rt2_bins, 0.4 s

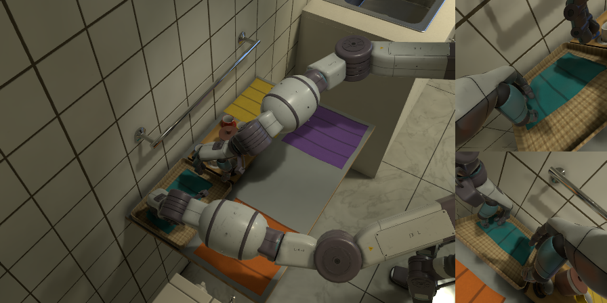R 880 219 110, 7 -1 -100, 100 -3 7, 62, tips 21 17 153, 30 99 154, 6 100 154. L 986 379 25, 2 -1 -100, -90 43 -2, 30, tips 21 -33 153, 30 -83 154, 6 -83 154. Base. Camera 507 987 1278, 24 -58 -78, -94 -35 -2

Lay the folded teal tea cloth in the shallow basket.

0 128 128 128 128 128 128 122 128 128 128 128 128 128 128 128 128 116 131 128 128 127 139 208 128 122 127 128 131 128 128 129 128 128 128 128
